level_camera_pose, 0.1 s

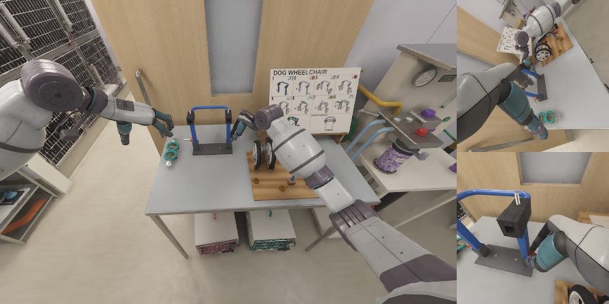R 22 570 640, -53 85 -8, 0 10 100, 6, tips 23 40 153, 24 76 155, 9 56 79. L -267 374 426, -13 94 31, -92 0 -38, 119, tips 22 14 152, 33 -125 155, 9 -129 154. Head -3 47. Camera 1537, 0 73 68, 100 0 0
R506642410447585492500510600006t500500500i500500500m500500500 L433594357487594531408500462119t500500500i500500500m500500500 E500500

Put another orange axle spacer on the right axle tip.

R506642410447585492500510600003i500499500m500500501 L435594357488594532407501462111t500494501i501503499m500509500
